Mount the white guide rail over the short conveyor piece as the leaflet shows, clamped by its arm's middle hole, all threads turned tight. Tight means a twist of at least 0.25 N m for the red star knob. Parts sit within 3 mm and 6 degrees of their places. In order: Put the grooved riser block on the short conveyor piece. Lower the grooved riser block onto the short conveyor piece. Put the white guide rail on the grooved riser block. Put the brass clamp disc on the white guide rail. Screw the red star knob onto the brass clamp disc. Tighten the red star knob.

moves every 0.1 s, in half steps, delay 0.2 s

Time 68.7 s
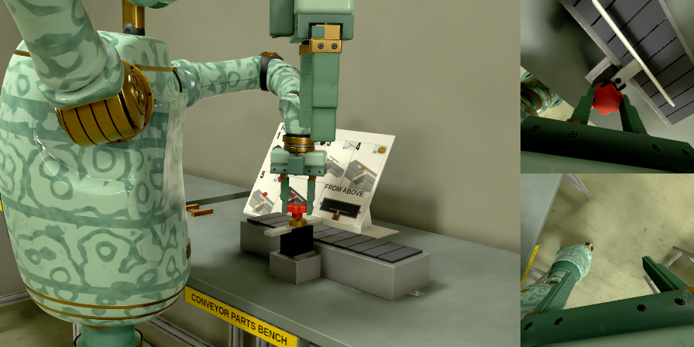C511 R512518393499600500502500400110e440466393 L518578556499600500595501468040e503505624

L500502498500618498500
L500502498500618498500
L500502498498618498500
L500502498498608498500
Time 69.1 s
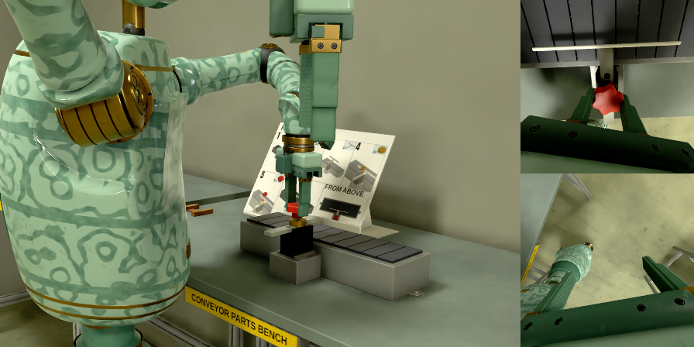C511 R512518393499600500502500400110e440466393 L518579556500600501526501403040e503499622

L500500498498568498500e497484496
L500500498500526500500
hold
hold
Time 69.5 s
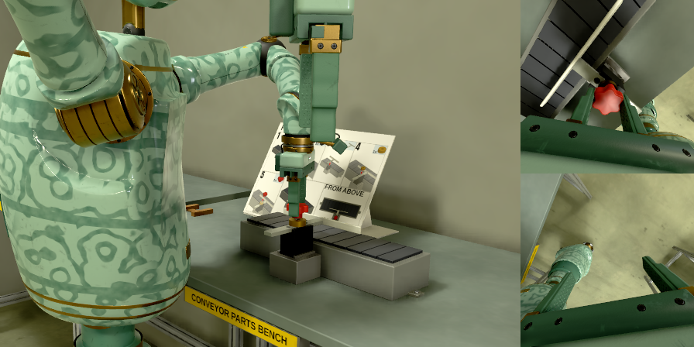C511 R512518393499600500502500400110e440466394 L518579556500600500466500406040e503496621

L500502498498500498515
L500502498498490498500
L500500500500450500500
L502498500500408502500
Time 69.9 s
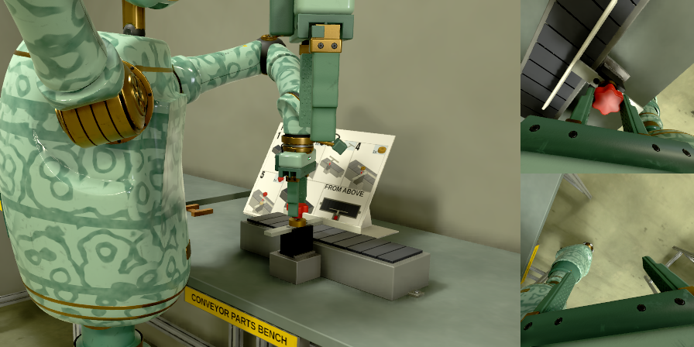C511 R512518393499600500502500400110e440466394 L518579556501600500464500407054e503496621

L500498500498388500500
L498500500498386500500
L498500500498384500500
L500500500498384500500
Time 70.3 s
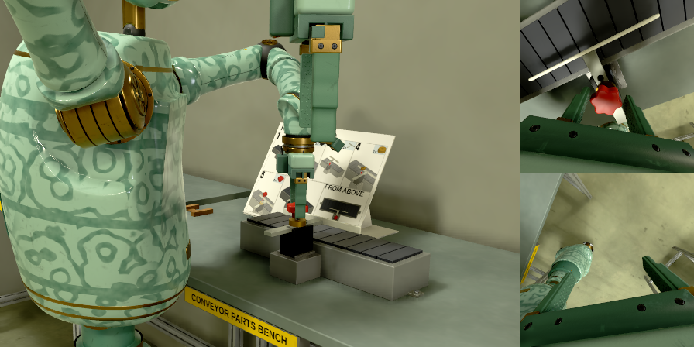C511 R512518393499600500502500400110e440466394 L518579556501600500531500405055e503500623

L500500500500384500500
L500500500500384500500
L500500500498386500500
L500500502498384500500
